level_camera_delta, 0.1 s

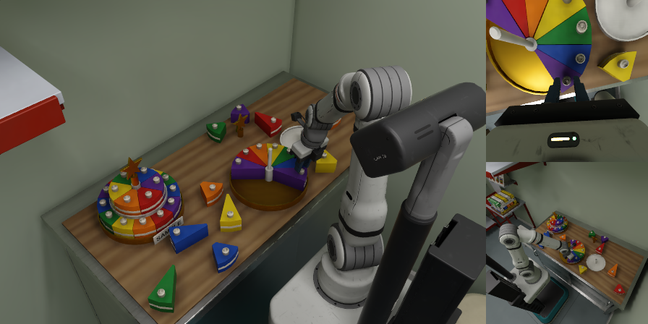R 188 938 995, -12 98 16, 80 0 60, 26. Base. Camera 1941, 0 68 73, 100 0 0

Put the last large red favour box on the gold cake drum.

R494489522498499499509 B500500500
